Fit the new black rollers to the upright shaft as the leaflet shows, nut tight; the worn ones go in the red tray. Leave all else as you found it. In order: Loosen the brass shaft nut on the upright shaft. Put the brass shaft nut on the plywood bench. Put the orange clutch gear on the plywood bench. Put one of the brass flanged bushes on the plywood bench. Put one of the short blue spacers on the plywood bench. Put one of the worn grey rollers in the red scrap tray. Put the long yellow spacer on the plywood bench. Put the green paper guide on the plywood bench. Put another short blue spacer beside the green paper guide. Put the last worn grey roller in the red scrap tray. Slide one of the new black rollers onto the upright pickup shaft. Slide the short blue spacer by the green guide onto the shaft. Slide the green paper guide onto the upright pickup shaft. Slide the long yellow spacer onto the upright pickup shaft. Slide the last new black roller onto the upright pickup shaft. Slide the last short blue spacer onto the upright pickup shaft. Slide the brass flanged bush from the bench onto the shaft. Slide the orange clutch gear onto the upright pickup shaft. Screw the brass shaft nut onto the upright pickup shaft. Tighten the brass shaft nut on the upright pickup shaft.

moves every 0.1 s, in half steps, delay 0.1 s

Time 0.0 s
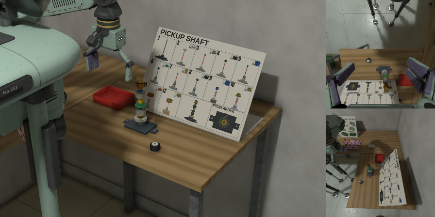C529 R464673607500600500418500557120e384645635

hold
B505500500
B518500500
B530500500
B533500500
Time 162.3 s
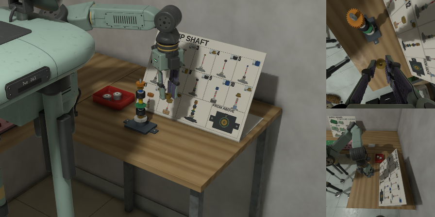C529 R504695635501600500583499555024e417651657

R442430542500460502500
R423460553498460502500
R415490558500464500500
R434518544500474500500e428506479
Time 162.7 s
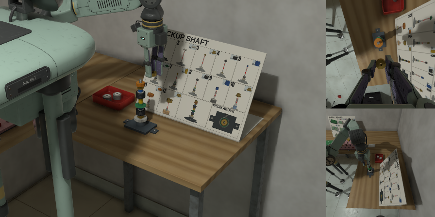C529 R489686646501600500564499577024e402649652

R460530528500484502500e455504486
R481524512500492502500
hold
hold
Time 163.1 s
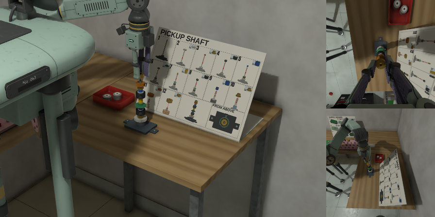C529 R484690649501600500558500581024e395650650

hold
R502502502
R502506502
R502514502
R500520500
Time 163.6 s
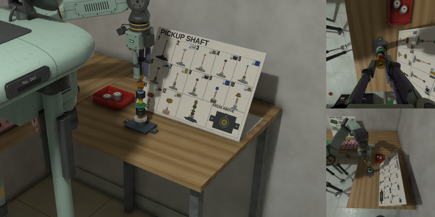C529 R484692650500600500558500581024e395651651

R500516500
hold
hold
R500502502500544500500
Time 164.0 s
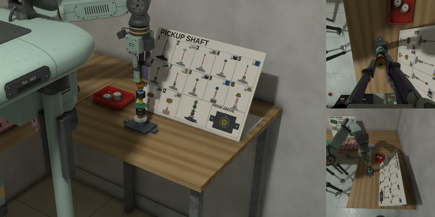C529 R484694650500600500558500581024e395651651

R500502502500586500500
R500502502500602500500
R502502502500606500500e509524513
R502502502502604500500e502502502
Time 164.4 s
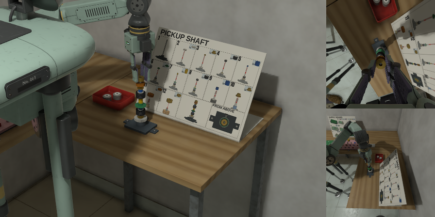C529 R484694650500600500597500525024e397659655

R502502502502606500500e502504502
R502502502500604500500e502500500
R502502502500604500500e502502502
R502502502502604500500e500502502
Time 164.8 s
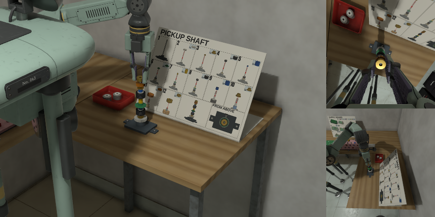C529 R484694650500600500591500458024e397659655

R502502502502606500500e500500500
R502502502502606500500e502504502
R502502502500604500500e500498500
R502502500500604500500e500500500
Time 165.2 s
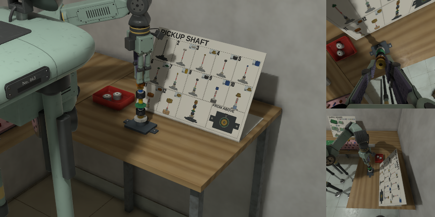C529 R484694650500600500534500406024e398659655

R502502500502606500500e500500500
R502502500502604500500e500500500
R502502500500606500500e500504502
R502502500500606500500e498498498
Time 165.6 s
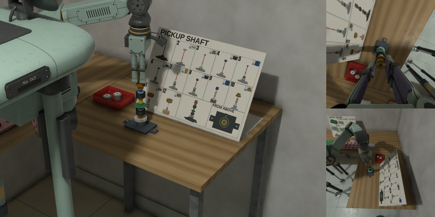C529 R484694650500600500457500409024e398659656

R502502500500606498500e498502500
R502502500500604498500e496502500
R502502500502604500500e498500500
R502502500502606500500e500504502
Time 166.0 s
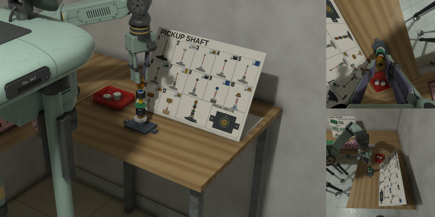C529 R484694650500600500403500476024e398659655

R502502500500606498500e498502500
R500502500500604500500e495490494
R500502500500604500500e498498498
R500502500500604500500e498498498
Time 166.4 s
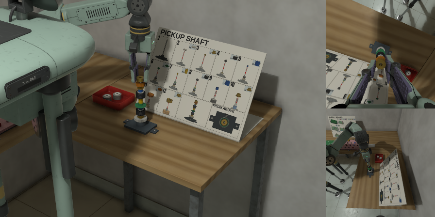C529 R484694650500600500410500543024e397659655

R500502500500604500500e503512506
R500502500500602500500e503516508
R500502500500596500510e503512506
R500502500500562500500
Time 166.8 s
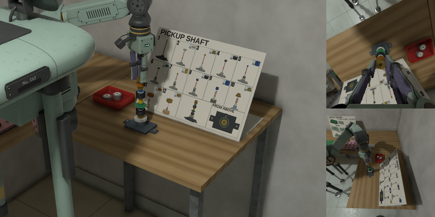C529 R484694650500600500465500594024e398660656

R500502500500524500500
hold
hold
hold
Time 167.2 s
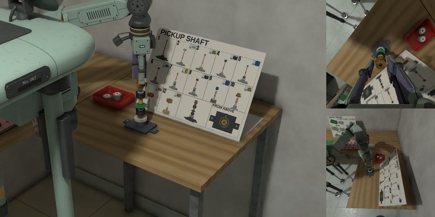C529 R484694650500600500484500599034e398661657

R500500500500454500500
R500500500500410500500e484454475
R500498500500396498500
R500498502500396498500
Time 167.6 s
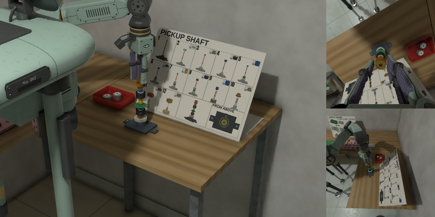C529 R484694650500600500436500577034e396654652

R500500500500394500500e495474484
R500500500500392500500e500492496
R502500500498394498500e500500500
R500500500498394498500e500504502
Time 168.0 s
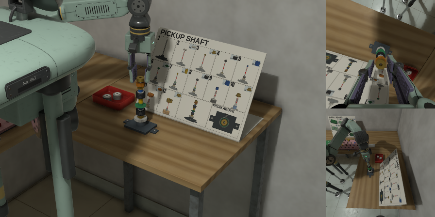C529 R484694650500600500400500508034e395650650

R500500500500392500500e500502502
R500500500500394500500e500500500
R500500500500392500500e500500500
R500500500500394500500e500502500
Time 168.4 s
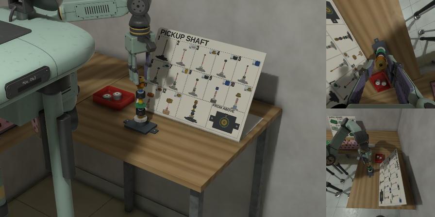C529 R484694650500600500426500433034e395650650

R500500500500396500500e500500500
R500500500498392500500e498500500
R500500500498392500500e500500500
R500500500500392500500e500500500
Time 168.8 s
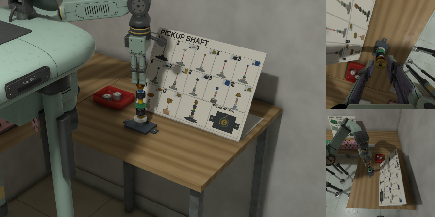C529 R484694650500600500497500400034e395650650

R500500500500396500500e500502502
R500498500500394500500e500502502
R500500500500392500500e500500500
R500500500500394500500e500500500
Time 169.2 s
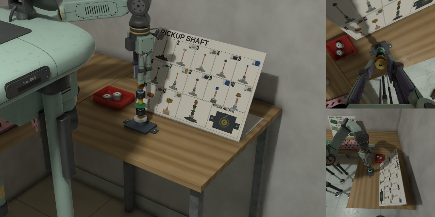C529 R484694650500600500569500428034e395650651

R500500500500396500500e500502500
R500500500500392500500e500500500
R500500500500394500500e500500500
R500500500500394500500e500500500
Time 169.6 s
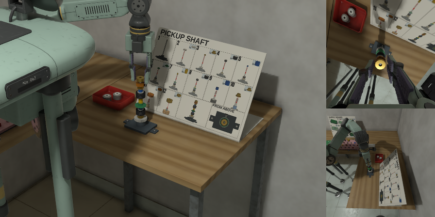C529 R484694650500600500600500509034e395650651

R500500500500392500500e498494496
R500498500500392500500e498496498
R500498500500394500500e497486492
R500500500500400498500e495480486
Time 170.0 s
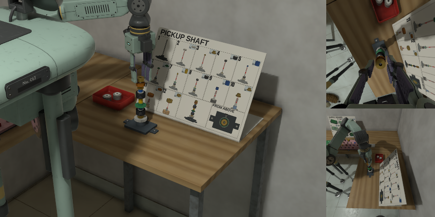C529 R484694650500600501563500577034e395649650

R500500500500438500500
R500500500498476500500
hold
R500500500500500500466
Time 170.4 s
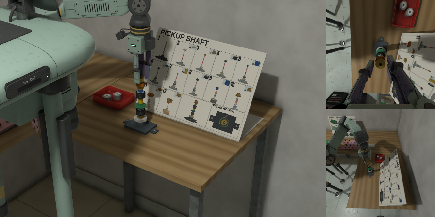C529 R484694650500600500547500588034e395646648

hold
hold
hold
hold
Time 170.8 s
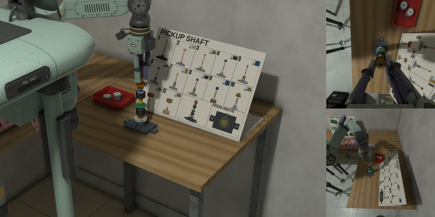C529 R484694649500600500547500588024e395646648

hold
hold
hold
hold
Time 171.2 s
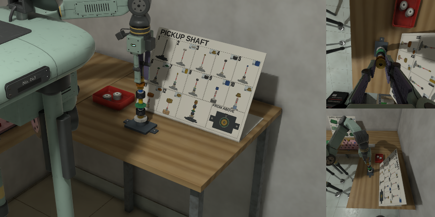C529 R484694649500600500548500588024e395646648

hold
R500500502500544498500e504530518
R500500502500590500500
R500500502502606500500
R500500502502604498500
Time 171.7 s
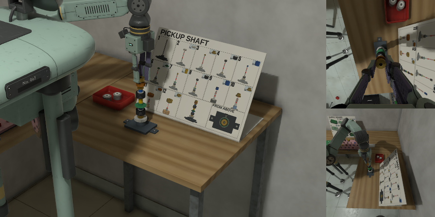C529 R484694649500600500585500553024e396654653

R500500502500608500500e508532517
R500500502500606500500e505516508
R502500502502606498500e500506502
R502500502500606500500e500500500
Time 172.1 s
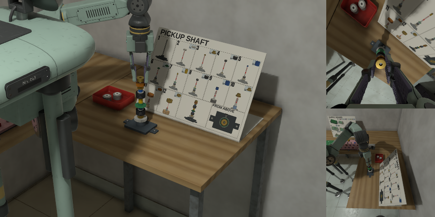C529 R484694650500600500599500485024e397659655

R502500502500606500500e500504502
R502500502502606498500e498502500
R502500502502606498500e496492496
R502500502500606500500e496496498
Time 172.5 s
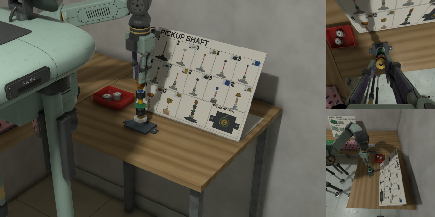C529 R484694650500600500559500419024e397659655

R502500500500608500500e500496498
R502500500500606500500e500504502
R502500500500606500500e500504502
R502500500500606498500e498498498
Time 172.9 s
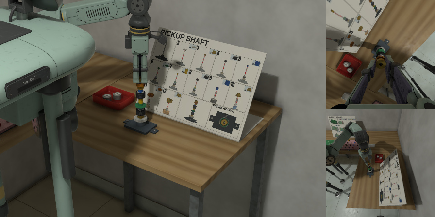C529 R484694650500600500474500404024e398659655

R502502500500608498500e500504502
R502502500502608500500e500500500
R502502498502606500500e502504502
R502502498500608500500e500502500
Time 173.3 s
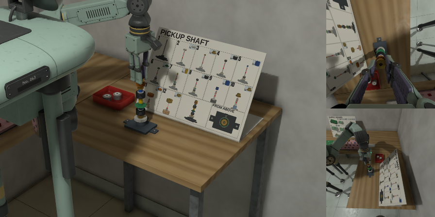C529 R484694650500600500413500451024e398659655

R502502498500608500500e498496498
R500502498500608500500e500504502
R500502498500604500500e498502500
R500502498500606500500e495492494
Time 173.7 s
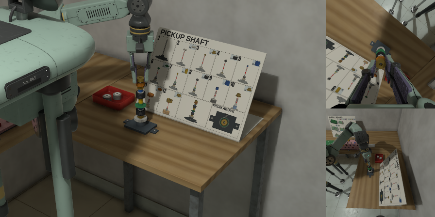C529 R484694650500600500404500530024e398659655

R500502498500606500500e498498498
R500502498500606500500e498500500
R500502498500606500500e503512506
R500502498500598500510
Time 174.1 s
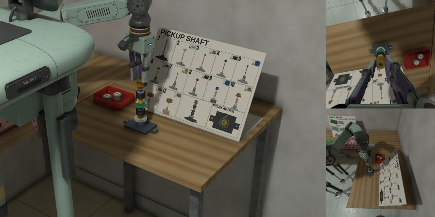C529 R484694650500600500446500584024e398660656

R500502498500562500500
hold
hold
R500500500500500500500
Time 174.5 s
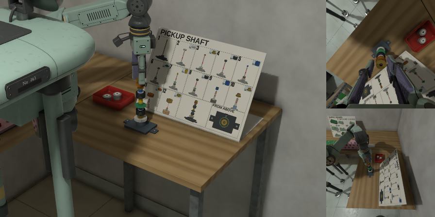C529 R484694649500600500480500598034e399663657

hold
hold
R500498500500456500500
R500498500500412500500e484454477
R498498502500394500500
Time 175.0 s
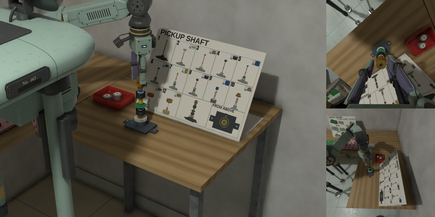C529 R484694649500600500451500587034e398659655

R498500500500394500500
R500500500500396500500e490466481
R500500500500396498500e493478487
R500500502500394498500e496494496
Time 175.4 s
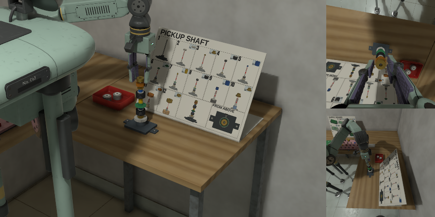C529 R484694649500600501403500525034e395650651

R500500500498396500500e498496496
R502500500498394500500e500498498
R500498500500394500500e500506504
R500498500500396500500e498500500
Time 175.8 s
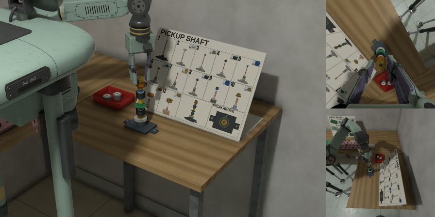C529 R484694649500600500415500448034e395651651

R500500500500396500500e498498498
R500500502500396500500e500508504
R500500502500394500500e502502502
R500500500500392500500e498498498
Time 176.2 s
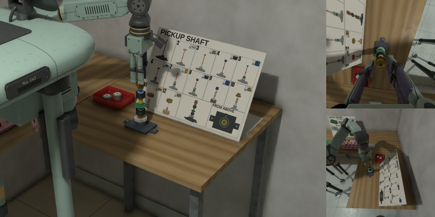C529 R484694650500600500486500401034e395651651

R500500498500394500500e500504502
R500500500500394500500e498500500
R500500502500394500500e498496498
R498500500500396500500e498498498
